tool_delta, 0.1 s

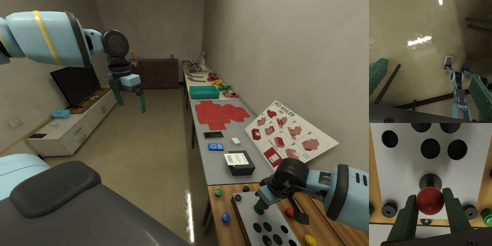R 309 538 201, 0 100 0, -94 0 -33, 33. L -211 235 434, 0 100 0, 89 0 -45, 110. Base. Camera 648, 0 59 81, 100 0 0

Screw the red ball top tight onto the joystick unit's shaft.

R501500501500500512495 L500500500 B500500500
